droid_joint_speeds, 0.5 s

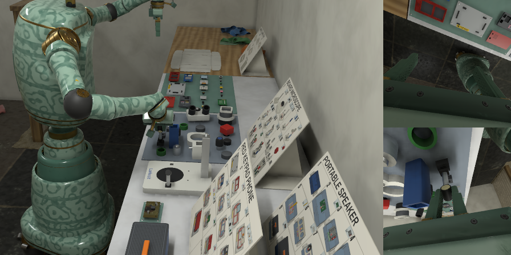R joints 48 70 -59 110 118 -62 138, 429 -240 79, 9 64 -77, -99 14 0, 19. L joints 74 72 -39 100 158 -161 95, 437 457 294, 0 0 -100, 0 -100 0, 110. Torso joints 286. Base. Camera 387 -1740 826, 10 89 -44, 99 -10 3

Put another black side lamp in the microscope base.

[0.07, 0.18, 0.10, -0.14, 0.40, -0.24, -0.20, 1.00, 0.00, 0.00, 0.00, 0.00, 0.00, 0.00, 0.00, 0.00, 0.000, 0.000, 0.000, 0.000]
